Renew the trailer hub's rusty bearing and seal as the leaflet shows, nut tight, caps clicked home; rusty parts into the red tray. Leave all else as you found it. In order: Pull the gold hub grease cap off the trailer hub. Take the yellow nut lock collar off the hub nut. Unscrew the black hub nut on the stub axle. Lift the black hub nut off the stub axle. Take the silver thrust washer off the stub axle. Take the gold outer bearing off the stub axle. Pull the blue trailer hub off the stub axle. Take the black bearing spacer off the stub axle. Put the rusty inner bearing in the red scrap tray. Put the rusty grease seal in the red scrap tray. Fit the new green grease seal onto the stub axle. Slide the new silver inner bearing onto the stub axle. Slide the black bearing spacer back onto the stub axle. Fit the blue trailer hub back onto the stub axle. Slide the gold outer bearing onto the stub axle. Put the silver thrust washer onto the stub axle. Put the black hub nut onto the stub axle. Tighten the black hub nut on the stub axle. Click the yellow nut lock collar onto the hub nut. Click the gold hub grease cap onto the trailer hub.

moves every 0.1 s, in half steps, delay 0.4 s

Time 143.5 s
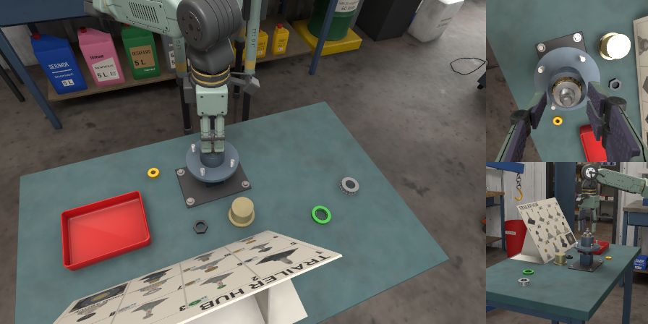C554 R493617351500600500512500401051e433580414

hold
R500500500500500500474
hold
hold
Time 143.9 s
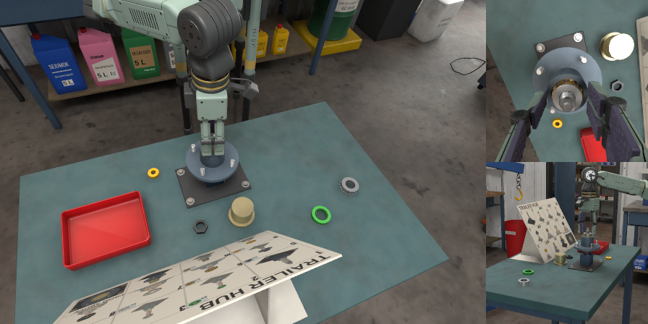C554 R493619351500600500512500401051e432582414

hold
hold
hold
hold
hold
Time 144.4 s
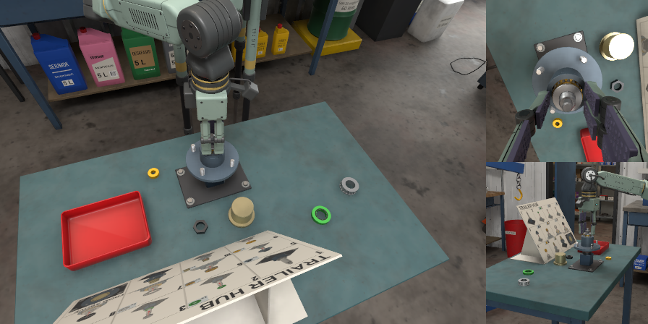C554 R492619351500600500512500401040e432582414

hold
hold
R500488500
R500472500
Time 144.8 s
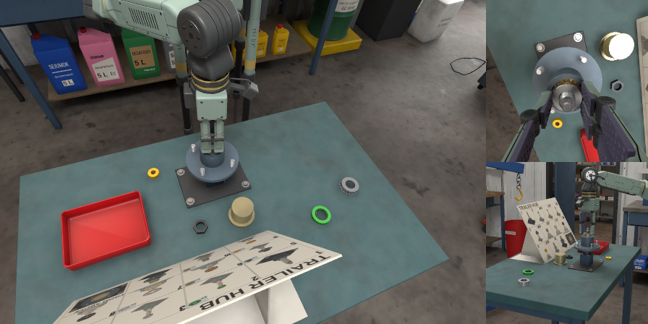C554 R492619351500600500512500401035e432582414

R502456499
R498448496
R489456481
R476474463500502500500
R462500438500506500500
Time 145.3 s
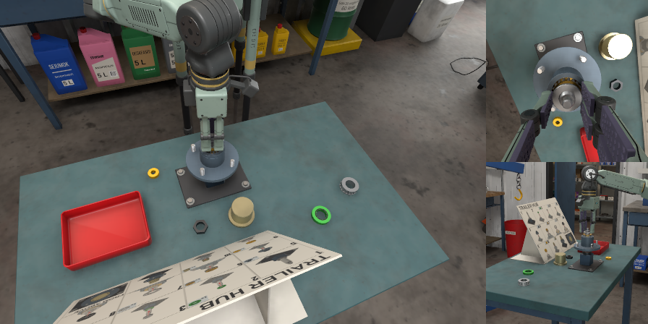C554 R492618351500600500512500401035e433581414

R452520423500508500500
R449540420498508501500
R450554424498508501500
R457568434498508501500
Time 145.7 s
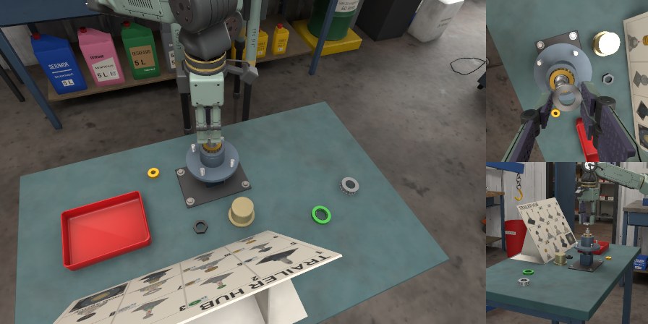C554 R491609348500600500512500401035e436578413

R463578440498508501500
R470588450496510502500
R476596458498510501500
R482600471498508501500
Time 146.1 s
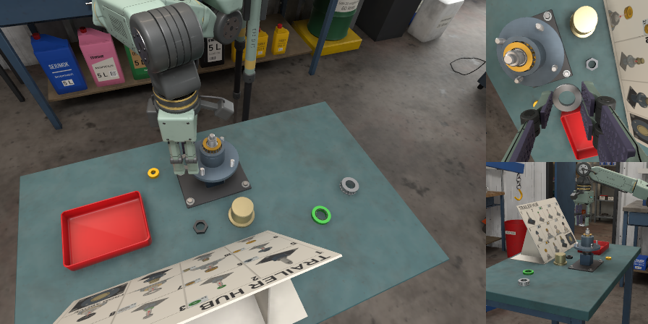C554 R480615331501600501506501400035e440583406

R486600480498506501500
R493590490498506501500
R497576495
R499552498
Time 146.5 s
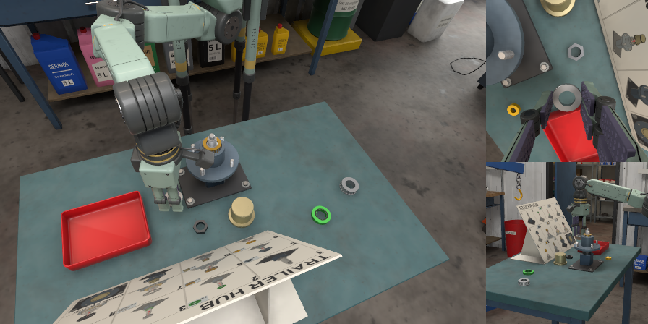C554 R474633320500600501499501400035e440592402

R500534500
R501518502
R500510500500502500512
R500504500
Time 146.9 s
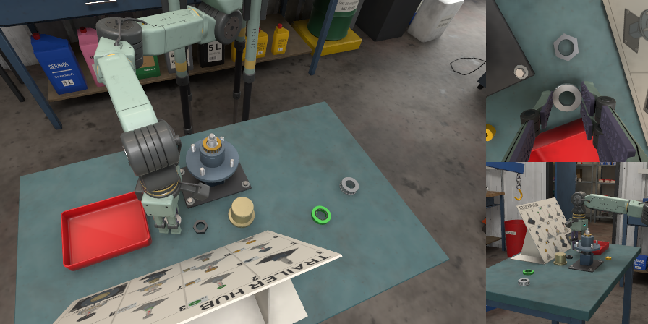C554 R472651318500600500495500400035e438601400

R500502500
hold
hold
hold
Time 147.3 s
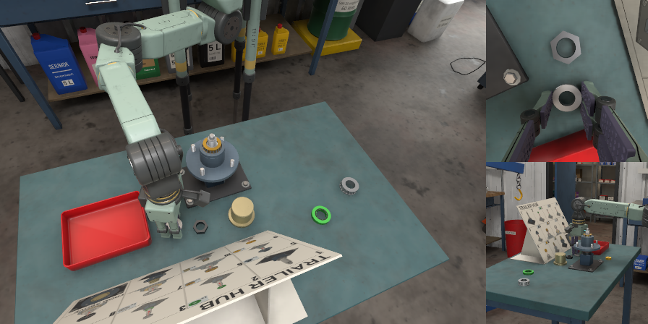C554 R472657318500600500495500400037e437603400

R500478500500498500508
R501452502
R500424509500496500500
R497406517500494500500
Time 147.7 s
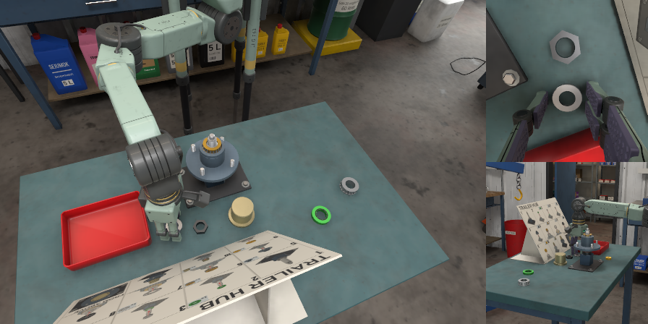C554 R472657318500600500494500400048e437604400

R496400529500494500500
R498400543500492500500
R505406557500490500500
R512416567502490499500
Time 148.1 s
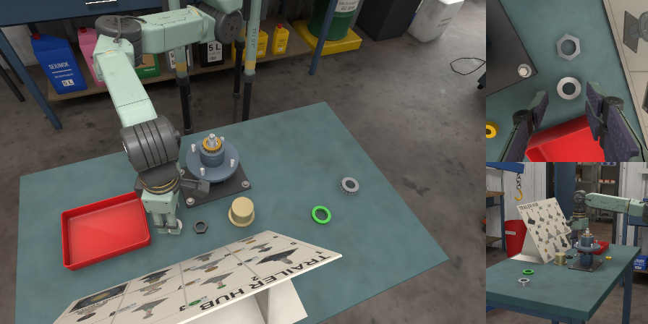C554 R472646319500600500497500400048e438599401

R524426575502490499500
R539432577502490499500
R555444574503492501500
R568456568503492501500
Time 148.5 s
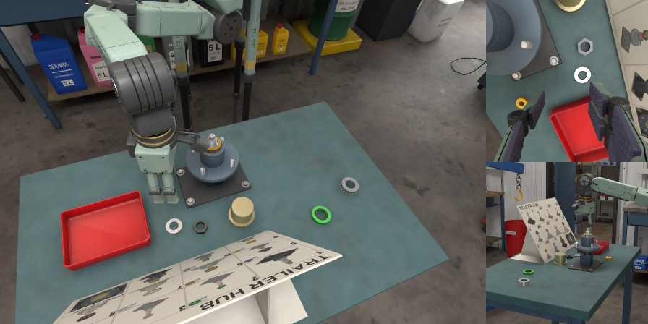C554 R472625328500600499503499400056e436589407

R571476552502494499500
R569494538502496499500
R547524520
R520546506502498499500
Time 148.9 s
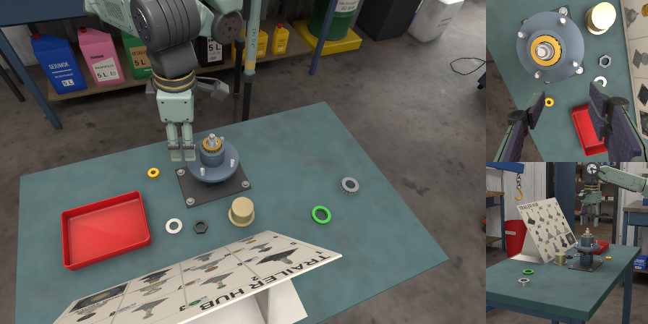C554 R479613342500600499509499400056e433581414

R504552500
R500544500
R500530500
R500518500
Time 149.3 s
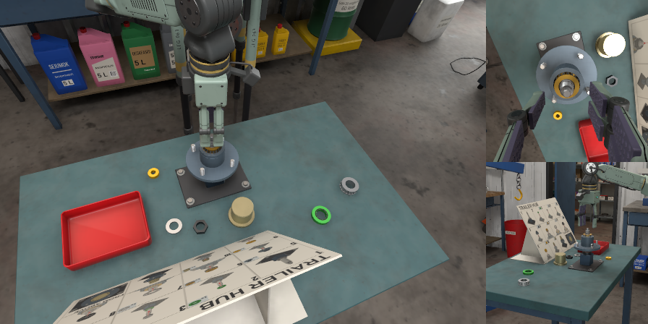C554 R492613351499600499512500401056e434578414

R500508500
hold
hold
R500500500500500500474
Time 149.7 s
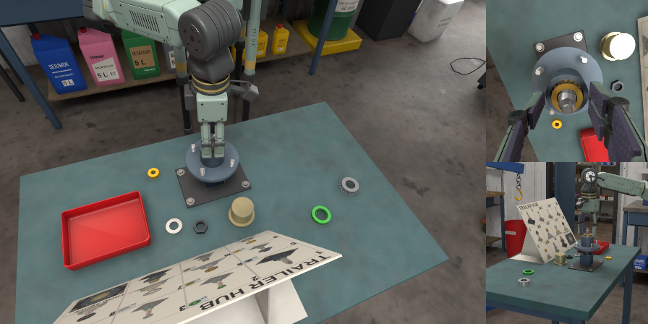C554 R493621351500600500512500401056e432583414

hold
hold
hold
hold
hold
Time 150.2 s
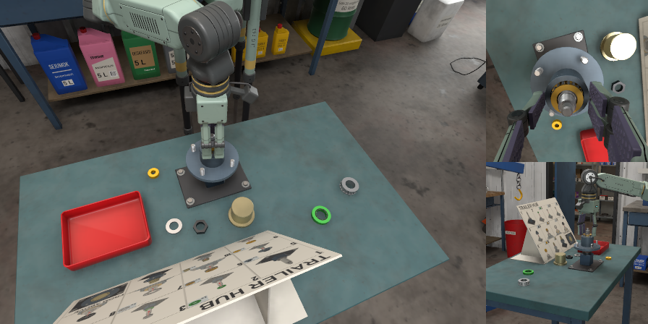C554 R492622351500600500512500401053e432583414

hold
hold
hold
hold
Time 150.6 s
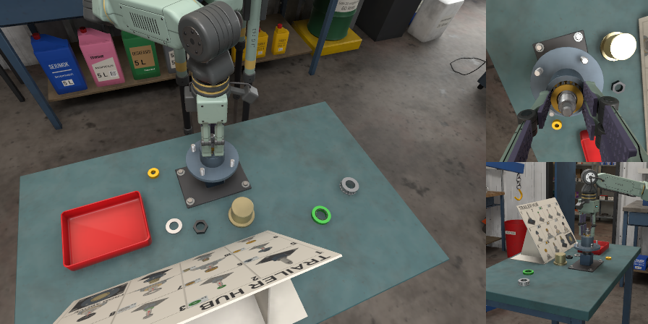C554 R493622351500600500512500401040e432583414

R500486500
R500470500
R500446500
R503432501
R512436497
